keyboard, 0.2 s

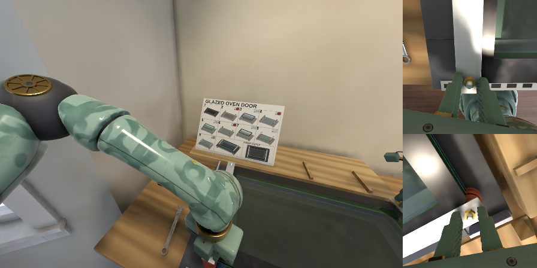R 652 406 265, 0 100 0, 60 0 80, 22. L 23 408 141, 0 100 0, 84 0 -55, 21. Base. Head 0 30. Camera 536, 0 50 87, 100 0 0

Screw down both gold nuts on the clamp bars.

R> q18 L> r1 w1 q23
